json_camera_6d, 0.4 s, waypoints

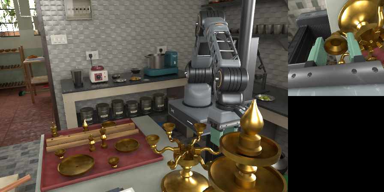R 244 132 691, -2 95 31, -90 12 -41, 42. Base. Camera 528, -3 -95 -31
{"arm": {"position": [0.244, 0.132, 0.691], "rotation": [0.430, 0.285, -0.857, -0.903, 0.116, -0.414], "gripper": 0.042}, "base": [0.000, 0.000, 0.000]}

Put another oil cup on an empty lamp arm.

{"arm": {"position": [0.243, 0.134, 0.693], "rotation": [0.430, 0.285, -0.856, -0.902, 0.115, -0.415], "gripper": 0.053}, "base": [0.000, 0.000, 0.000]}
